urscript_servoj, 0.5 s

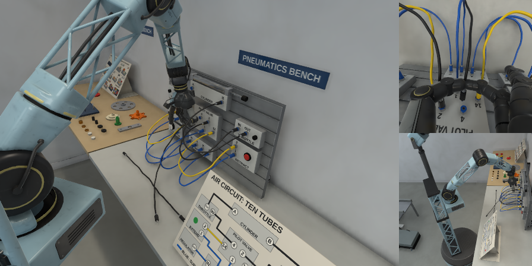R joints 26 42 29 97 -41 44 -34, 785 -117 229, 11 -15 -98, 53 85 -7, 0, tips 0 -11 158, 30 94 177, 0 6 160, -30 95 176. Torso joints 602. Base. Camera -202 -471 769, 84 25 -49, 31 -95 5
servoj([0.4607, 0.7384, 0.4987, 1.6955, -0.7080, 0.7699, -0.6021])
rq_move(255)
set_thumb([0.000, -0.011, 0.158])
set_index([0.030, 0.094, 0.177])
set_middle([0.000, 0.006, 0.160])
set_ring([-0.030, 0.095, 0.176])
set_torso([0.602])
set_base([0.000, 0.000, 0.0000])

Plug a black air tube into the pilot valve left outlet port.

servoj([0.4596, 0.7467, 0.5037, 1.6635, -0.6993, 0.7923, -0.6180])
set_thumb([0.000, 0.005, 0.146])
set_middle([0.000, -0.019, 0.140])
set_base([0.000, 0.000, -0.0004])
